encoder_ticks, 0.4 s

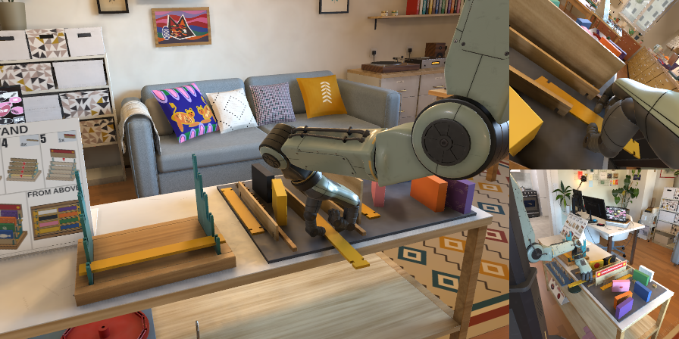R joints 37 3 78 -34 -97 114, 296 -315 10, 0 0 -100, -87 -49 0, 13, tips 22 33 129, 23 77 131, 8 53 80, -14 50 71. Torso joints 794. Base. Camera 277 491 469, 21 -91 -35, -98 -22 -4
2472,2087,2941,1663,943,3341,13,22,33,129,23,77,131,8,53,80,-14,50,71,794,0,0,2048

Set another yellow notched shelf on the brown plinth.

2477,2066,3020,1656,897,3303,0,23,45,125,25,66,126,8,54,76,-14,51,68,794,0,0,2048
